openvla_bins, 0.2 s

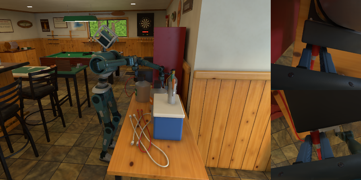R 19 -158 1904, 15 94 32, -26 35 -90, 17. L 331 -56 2003, 13 93 35, -12 36 -92, 17. Base. Camera 1605, -1 -93 -36

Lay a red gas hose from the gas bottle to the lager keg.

129 128 127 128 129 127 1 129 128 128 127 127 129 0 128 128 128
